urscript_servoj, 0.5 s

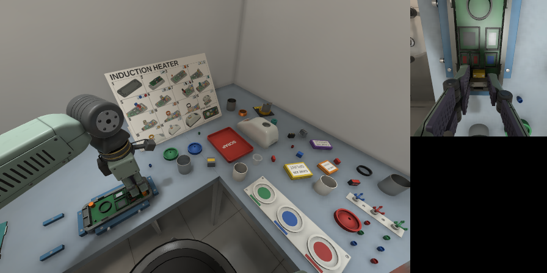R joints -89 107 69 134 63 92 25, 522 88 52, -1 0 -100, 96 27 -1, 25. Torso joints 582. Base. Camera 234 -27 466, 69 -24 -68, -32 -95 0
servoj([-1.5506, 1.8696, 1.2046, 2.3454, 1.0982, 1.6140, 0.4418])
rq_move(201)
set_torso([0.582])
set_base([0.000, 0.000, 0.0000])

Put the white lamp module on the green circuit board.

servoj([-1.5503, 1.8695, 1.2066, 2.3471, 1.1010, 1.6118, 0.4400])
rq_move(170)
set_base([0.000, 0.000, -0.0002])
